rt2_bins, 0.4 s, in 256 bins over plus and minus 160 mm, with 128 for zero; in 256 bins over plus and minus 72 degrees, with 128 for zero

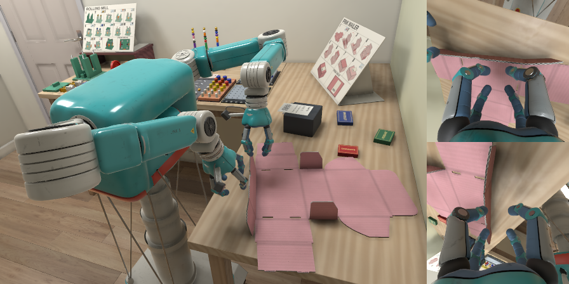R 374 -99 105, 17 35 -92, -94 33 -5, 50, tips 0 -32 123, 32 0 123, 0 32 123, -31 0 123. L 391 50 108, 7 -26 -96, -90 41 -18, 39, tips 0 26 123, 26 0 123, 0 -26 123, -27 0 124. Base. Camera 647 -653 609, -42 74 -52, 90 43 -11

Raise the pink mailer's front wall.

0 128 128 128 128 128 128 155 128 128 128 128 128 128 128 128 128 128 128 128 121 126 125 129 127 125 175 128 128 128 128 128 128 128 128 128 128 128 128 128 128 128
